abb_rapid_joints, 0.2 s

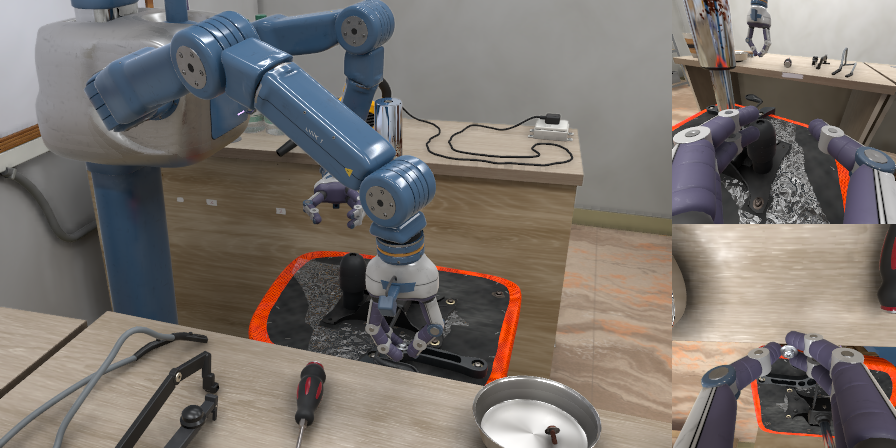R joints 119 26 56 -7 -60 157, 650 -434 818, 5 8 -100, -100 -6 -5, 5, tips 0 -11 145, 12 10 147, -12 12 146. L joints 109 -10 127 118 -94 -106, 399 -23 797, 31 -94 -14, -95 -31 0, 50, tips 0 34 145, 12 -33 147, -12 -33 147. Torso joints 610. Camera 831 -1193 1364, -31 85 -42, 94 34 -2
T_ROB_R: MoveAbsJ [119.4,25.7,55.8,-7.5,-59.6,157.3], vmax, fine, tool0;
T_ROB_R: g_MoveTo 4.7;
T_ROB_R: Set_thumb [0.0,-10.6,145.3];
T_ROB_R: Set_index [11.5,9.8,146.7];
T_ROB_R: Set_middle [-11.5,12.5,146.4];
T_ROB_L: MoveAbsJ [108.9,-10.3,127.3,117.9,-93.9,-106.0], vmax, fine, tool0;
T_ROB_L: g_MoveTo 49.9;
T_ROB_L: Set_thumb [0.0,34.1,145.4];
T_ROB_L: Set_index [11.5,-32.9,146.6];
T_ROB_L: Set_middle [-11.5,-33.0,146.5];
Set_torso [609.6];

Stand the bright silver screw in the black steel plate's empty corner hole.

T_ROB_R: MoveAbsJ [127.1,25.7,69.0,-11.6,-53.9,159.3], vmax, fine, tool0;
T_ROB_R: g_MoveTo 0.0;
T_ROB_R: Set_thumb [0.0,-6.0,143.5];
T_ROB_R: Set_index [11.5,6.5,145.6];
T_ROB_R: Set_middle [-11.5,9.1,145.0];
T_ROB_L: g_MoveTo 50.1;
T_ROB_L: Set_thumb [0.0,34.4,145.4];
T_ROB_L: Set_index [11.5,-33.2,146.7];
T_ROB_L: Set_middle [-11.5,-33.3,146.5];
